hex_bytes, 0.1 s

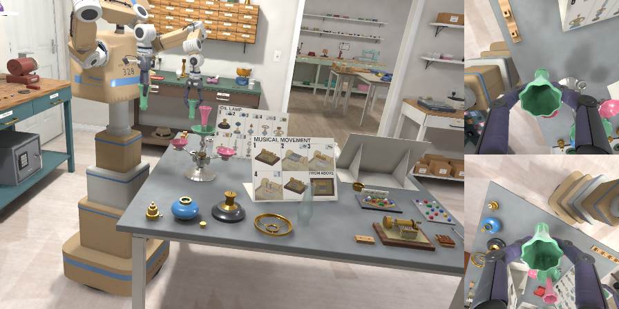R -335 334 1481, 0 100 0, -39 0 92, 23, tips 0 -20 146, 0 20 146. L -161 465 1849, -1 100 3, 96 2 -29, 22, tips 0 19 145, 0 -20 146. Base. Camera 766, 4 36 93, 99 -10 0

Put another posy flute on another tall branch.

7FE8037FF800800800EF6800800800800800800800800800800800800F1B800800800800800800858797800
